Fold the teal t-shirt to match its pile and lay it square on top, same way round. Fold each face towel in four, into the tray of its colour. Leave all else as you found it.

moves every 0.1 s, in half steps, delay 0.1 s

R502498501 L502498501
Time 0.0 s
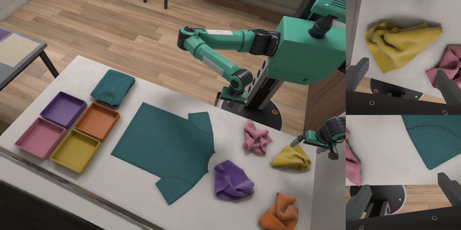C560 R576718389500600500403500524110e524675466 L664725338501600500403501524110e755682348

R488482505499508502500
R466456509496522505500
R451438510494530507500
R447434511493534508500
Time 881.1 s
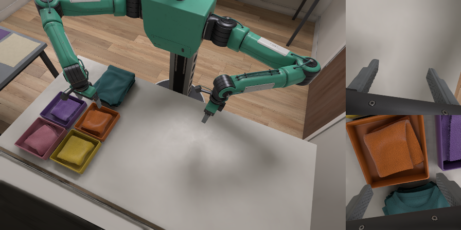C560 R400720397500600500409500541105e360645481 L548713375488599497548509587079e644660402

R461434520
R461434520
R461436520
R461436520
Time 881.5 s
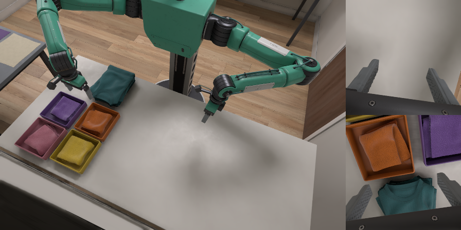C560 R392706401501600500409501540108e359641489 L548713375488599497548509588079e644660402

R461434518
R466440517
R478460512e500484513
hold
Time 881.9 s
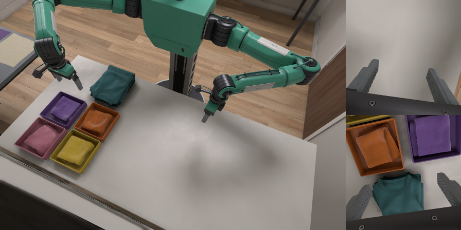C560 R384693404500600500409501540108e358638495 L548713375488599497548509587079e644660402

hold
hold
hold
hold
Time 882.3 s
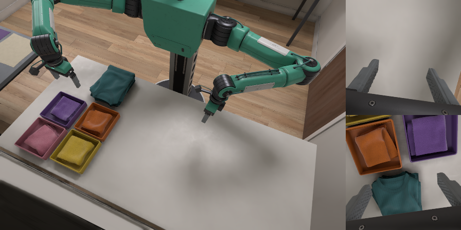C560 R383693404500600500409500540108e358637494 L548713375488599497548509587079e644660402

R520496531502500499500
R541492560507500498500
R549488575509500497500
R549488575509500497500
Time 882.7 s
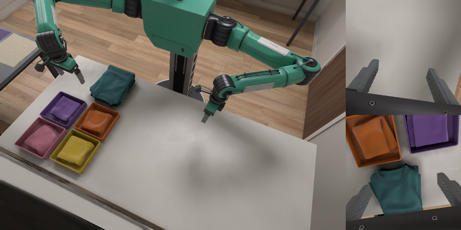C560 R390692414502600504409500541108e357638500 L548713375488599497548509587079e644660402

R549490573510500495500e495500532
R549492573510500495500e497496532
R549490575510500495500e497498530
R549488575510500495500e498498529
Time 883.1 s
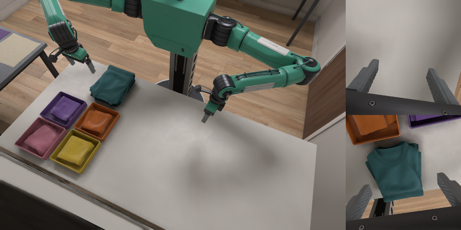C560 R401690431505599511409500541108e356638507 L548713375488599497548509587079e644660402

R549488573510500495500
R549490573509500497500
R549490573509500497500
R551490574510500495500
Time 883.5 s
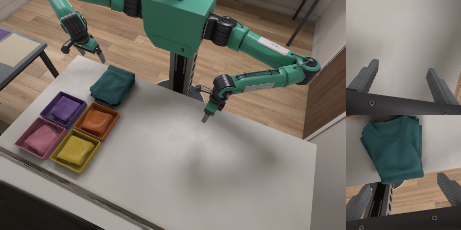C560 R410689444507598516409500541108e356638513 L548713375488599497548509587079e644660402

R549490575510500495500e499500523
R544490569507500496500e502496521
R531492545505500497500
R513496519
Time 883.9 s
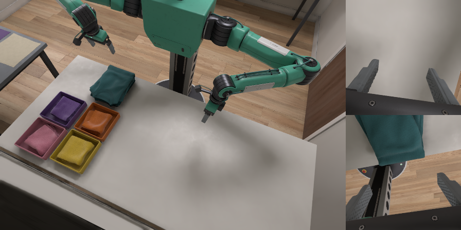C560 R419687457509597521409500541108e356638517 L548713375488599497548509587079e644660402

hold
hold
hold
hold
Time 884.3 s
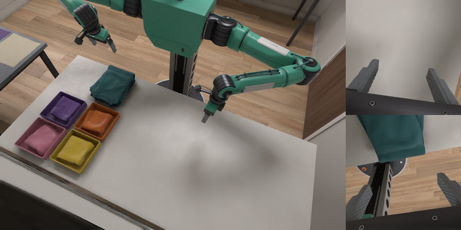C560 R419687457510597522409500541108e355638517 L548713375488599497548509587079e644660402

hold
hold
hold
hold
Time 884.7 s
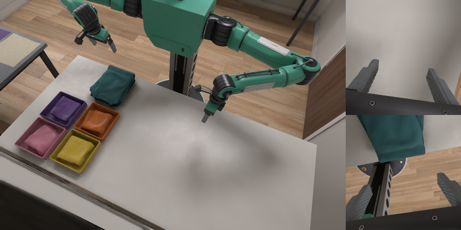C560 R419687457510597522409500541108e355638518 L548713375488599497548509587079e644660402

hold
hold
hold
hold
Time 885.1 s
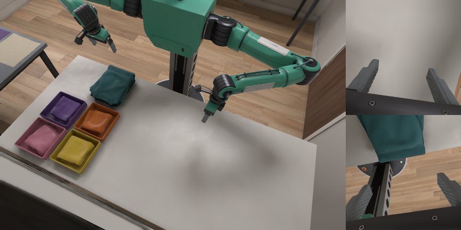C560 R419687457510597522409500541108e355638517 L548713375488599497548509587079e644660402

done
